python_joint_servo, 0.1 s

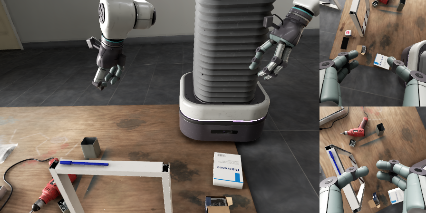R joints 47 50 -49 94 44 -101 -128, 559 -451 550, -21 -35 -91, -93 35 8, 14, tips 0 -16 130, 12 15 130, -12 15 130. L joints 33 24 -47 115 39 -77 61, 528 21 575, 11 -51 -85, -99 -15 -4, 60, tips 0 39 145, 12 -38 146, -12 -38 146. Torso joints 94. Camera 1153 -199 838, -84 -12 -53, -10 99 -7
right.servo_j([0.827, 0.877, -0.857, 1.635, 0.762, -1.757, -2.226])
right.gripper.move(0.014)
right.move_thumb(0.000, -0.016, 0.130)
right.move_index(0.012, 0.015, 0.130)
right.move_middle(-0.012, 0.015, 0.130)
left.servo_j([0.573, 0.417, -0.814, 2.009, 0.673, -1.343, 1.069])
left.gripper.move(0.060)
left.move_thumb(0.000, 0.039, 0.145)
left.move_index(0.012, -0.038, 0.146)
left.move_middle(-0.012, -0.038, 0.146)
torso.move(0.094)

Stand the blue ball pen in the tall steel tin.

right.servo_j([0.839, 0.913, -0.835, 1.700, 0.779, -1.770, -2.206])
left.servo_j([0.570, 0.404, -0.787, 2.058, 0.644, -1.378, 1.068])
left.move_thumb(0.000, 0.039, 0.146)
torso.move(0.069)
